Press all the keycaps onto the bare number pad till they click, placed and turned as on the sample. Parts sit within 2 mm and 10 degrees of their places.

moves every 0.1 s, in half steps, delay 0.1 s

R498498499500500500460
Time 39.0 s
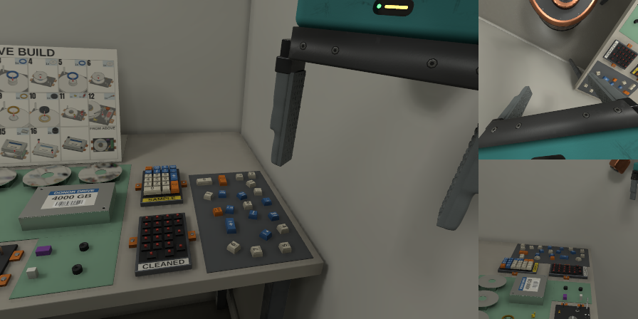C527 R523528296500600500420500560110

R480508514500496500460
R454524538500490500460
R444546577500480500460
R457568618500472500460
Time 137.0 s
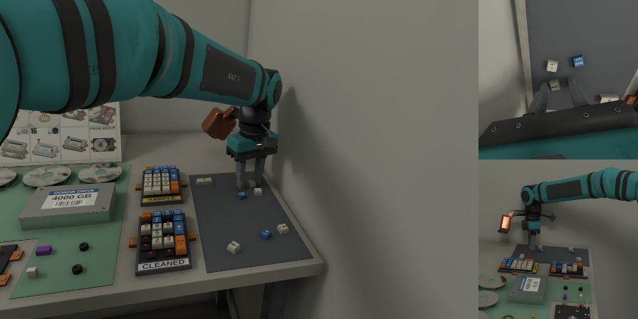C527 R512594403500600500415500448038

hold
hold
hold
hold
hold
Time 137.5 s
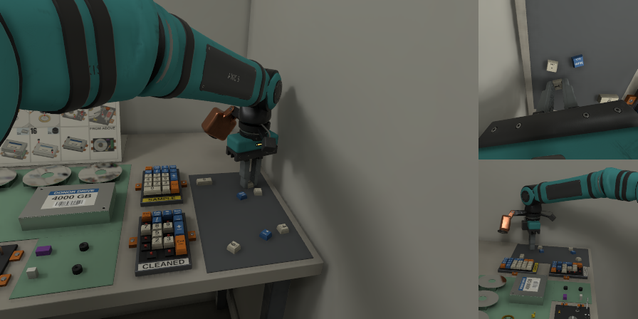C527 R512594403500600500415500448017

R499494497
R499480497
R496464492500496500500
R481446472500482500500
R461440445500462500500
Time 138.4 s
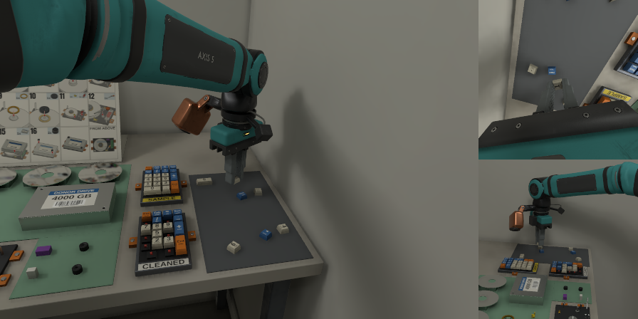C527 R503584391500600500432500427017

R410498380499436502500
R410498380499436502500
R410498380499436502500
R410498380500436500500
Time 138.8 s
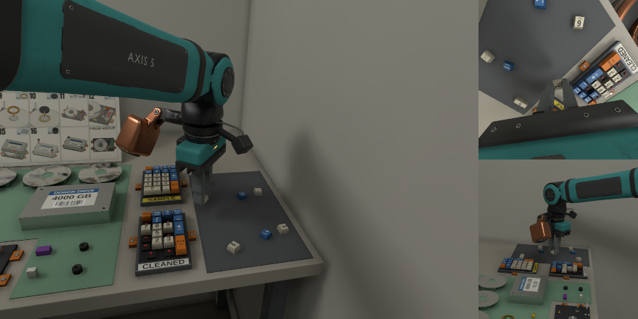C527 R486584368500600501469501405017

R414498385498436499500
R422500394498436499500
R439506418497444501500
R457514444497454501500
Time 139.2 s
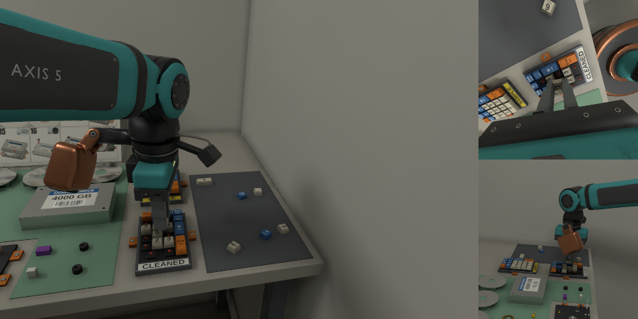C527 R473584351501600501503501400017

R477522470499472502500
R490524488
R498522495
R501516498
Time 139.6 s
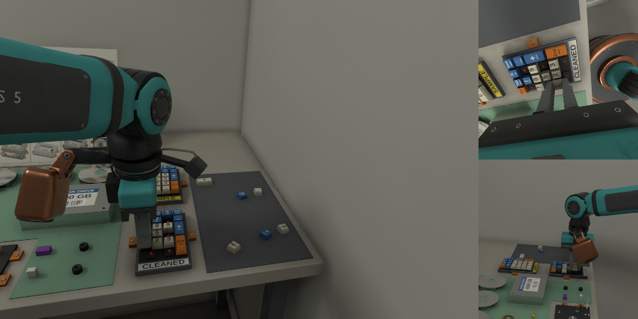C527 R467588344500600500524500403017

hold
hold
R501500498
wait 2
R501500498500500500510
R500500500500500500508
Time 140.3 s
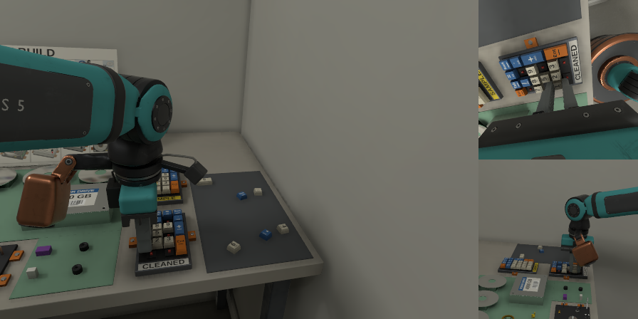C527 R467590344500600500524501403017

hold
hold
hold
hold
R499486497
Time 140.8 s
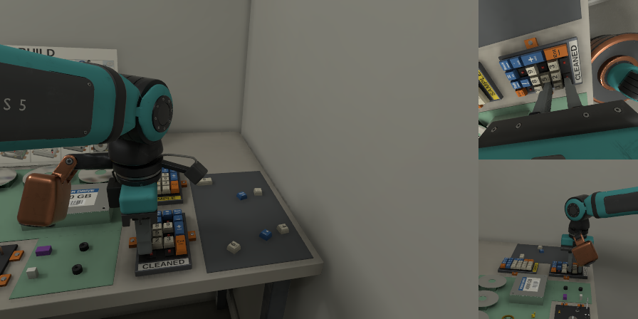C527 R467590344500600500524500403025

R500474496
R502474482
R507486469
R507504470
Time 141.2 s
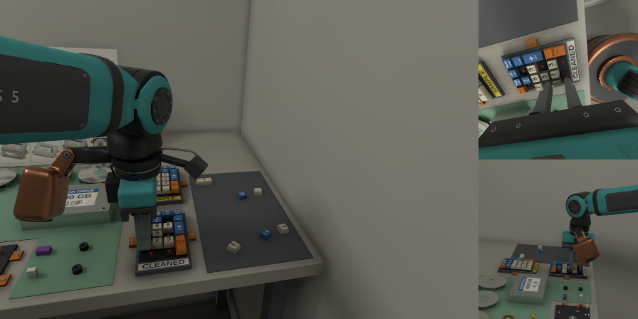C527 R467587343500600500524500403025

R504514482
R500522494
R499524497
R499524497
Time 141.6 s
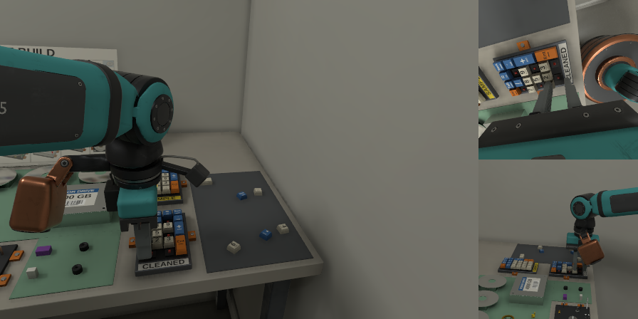C527 R468588340500600501524501403025

hold
hold
R499502497
R504484500496502499500
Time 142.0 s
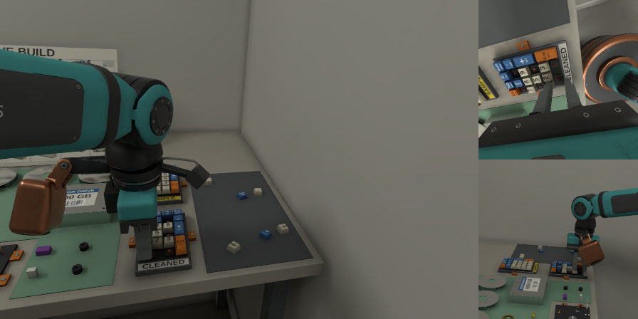C527 R468588340500600502524502403025

R532474512496520499500
R568468525498540499500
R607476539498556499500
R635486550500564500500
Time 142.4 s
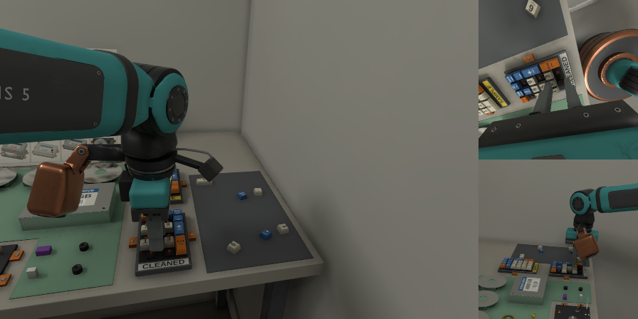C527 R475585342500600501510501400025

R650494555500568500500
R655498555500570500500
R647506552501570498500
R636514548501568498500
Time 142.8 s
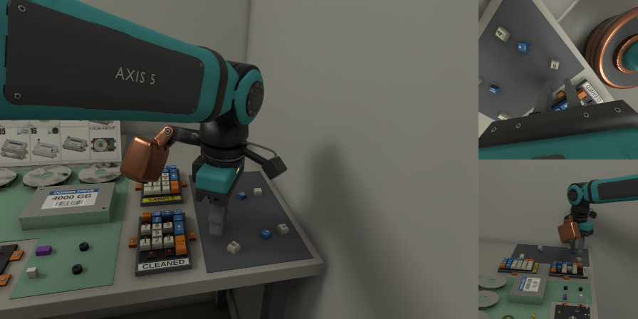C527 R497584351499600500475500403025

R606526537501560498500
R573534527501550498500
R539536514501530498500
R515534506501514498500
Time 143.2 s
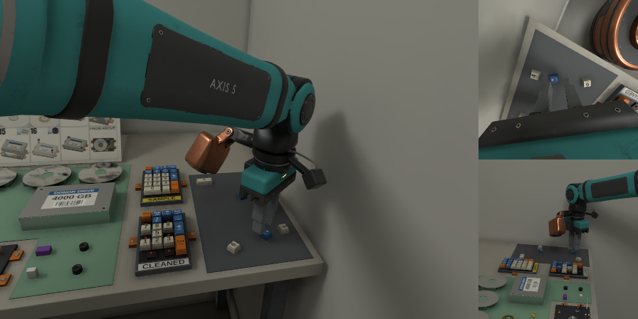C527 R518589358499600500439499421025

R504526500
R501518498
hold
R498502499
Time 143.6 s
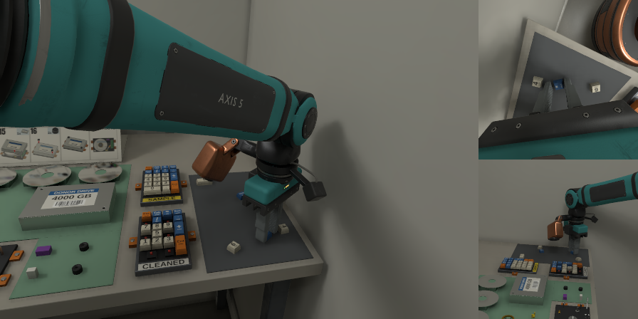C527 R519594359500600500436500423025

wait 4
R498498499
hold
hold
R498498499500500500475
hold
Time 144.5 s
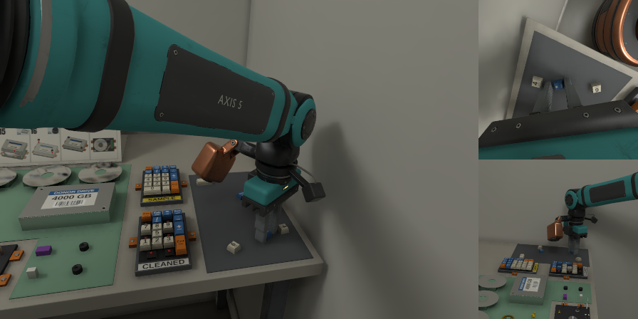C527 R519594359500600500436500423025

hold
hold
R499488497
R499472497
R482454498501490498500
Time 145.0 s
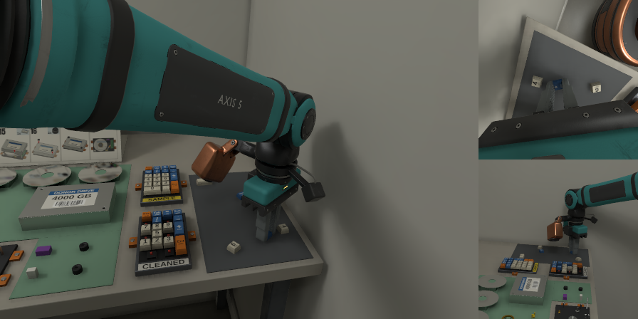C527 R519594359500600500436500423017

R453442500501470498500
R416446501500452500500
R387464501500438500500
R369484503500434500500
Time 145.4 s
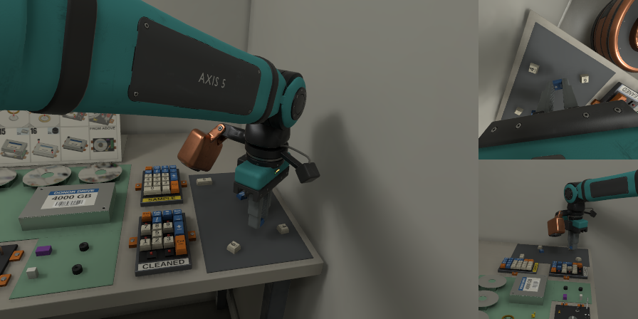C527 R513586359501600500448501415017

R361496502500432500500
R363500503499430502500
R370498501499430502500
R390504502499436502500
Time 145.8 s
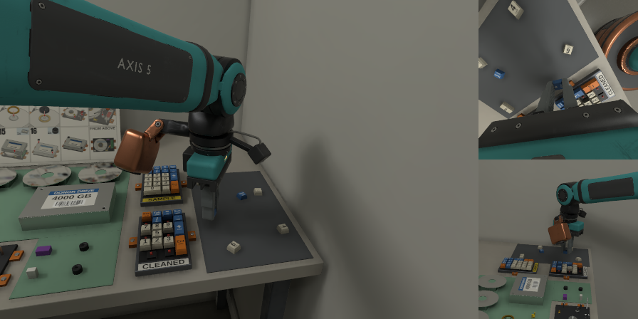C527 R490584360501600500486501401017

R417510499499444502500
R449518500499460502500
R475520499
R492516499
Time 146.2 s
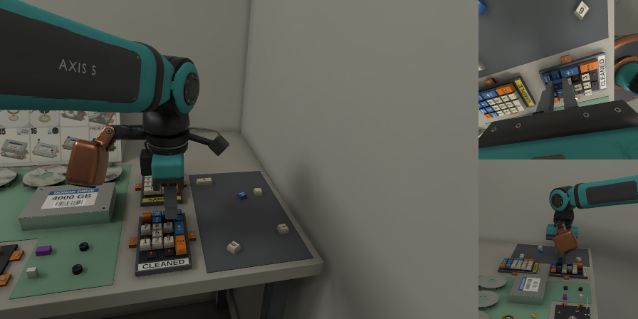C527 R474586360501600500521500402017

R499512497500498500500
hold
hold
hold
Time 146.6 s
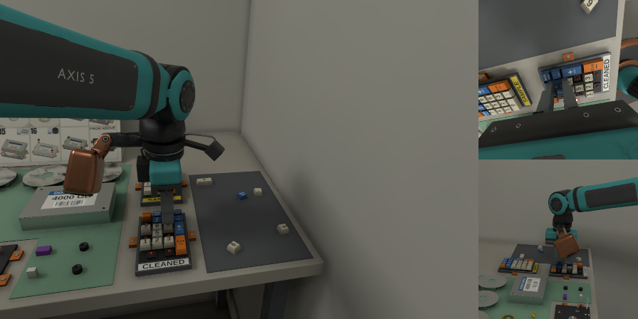C527 R473588360500600500524500403017

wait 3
R501500498
hold
hold
R501500498500500500510
R501500498500500500508
hold
hold
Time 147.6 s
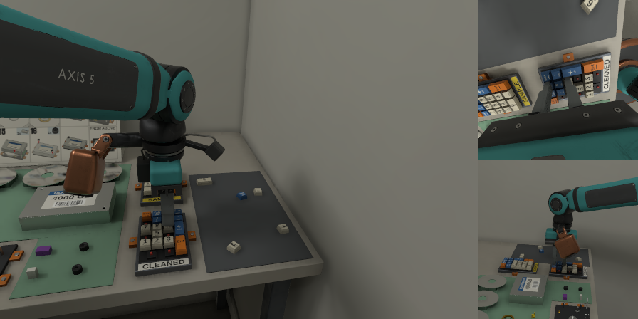C527 R473588360500600500524500403026

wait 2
R501492498
R500484500
R495484513
R490492526
